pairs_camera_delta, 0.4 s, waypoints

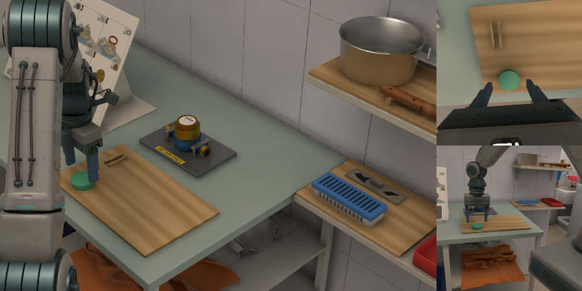R -294 48 1568, -2 82 57, 69 42 -59, 74. Base. Camera 1786, 2 -82 -57

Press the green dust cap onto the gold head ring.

position x=+0 y=+4 z=+2 rotation rx=+0.1 ry=-1.1 rz=-1.1 | base forward=+0 left=+0 turn_left=+0.0
